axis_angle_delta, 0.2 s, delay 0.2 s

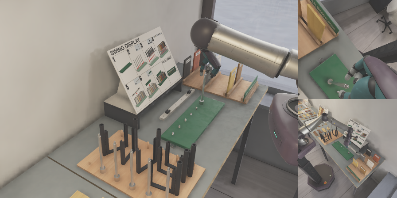R 363 -448 171, 31 -2 -95, -95 8 -31, 14, tips 15 26 124, 15 67 125, 7 44 74, -10 40 66, -21 39 60. Base. Camera 393 773 773, 17 -83 -53, -98 -21 1

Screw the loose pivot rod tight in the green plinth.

position: 0.1 -0.3 0.1; rotation: -0.01 0.00 1.00 59.3; thumb: 0.0 0.0 0.0; index: 0.0 0.0 0.0; middle: 0.0 0.0 0.0; ring: 0.0 0.0 0.0; little: 0.1 0.0 0.0
base: 0.0 0.0 0.0
